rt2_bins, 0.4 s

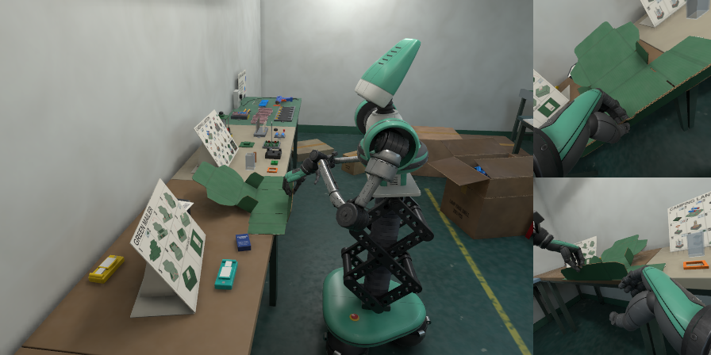R 333 -240 16, 9 89 -45, 91 11 39, 49, tips 15 15 124, 21 79 126, 4 78 125, -13 79 122, -27 80 109. L 413 16 70, 5 -7 -100, -100 1 -5, 0, tips 15 -38 124, 21 -52 124, 4 -52 124, -12 -51 121, -27 -51 109. Base. Camera 319 1517 824, 13 -90 -41, -99 -14 0

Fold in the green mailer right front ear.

0 128 128 128 128 128 128 126 128 128 128 128 128 128 128 128 128 128 128 128 128 128 128 124 132 128 128 128 118 255 128 128 128 128 128 128 128 128 128 128 128 128 128 128 128 128 128 128
